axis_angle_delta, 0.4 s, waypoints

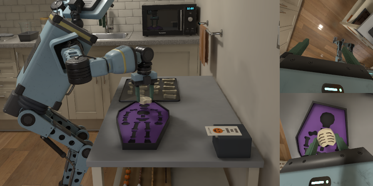R 359 -513 73, 0 1 -100, 100 3 0, 55. L 376 440 322, 0 0 -100, 0 -100 0, 110. Base. Camera -89 -1840 555, 29 91 -31, 95 -31 -3

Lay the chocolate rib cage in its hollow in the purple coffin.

right position: -2.5 -3.7 -1.2; rotation: -0.01 0.02 -1.00 22.3; gripper: 5.1
left position: 0.0 0.0 0.0; rotation: 0.76 0.65 0.04 0.1
base: 0.0 0.0 0.0
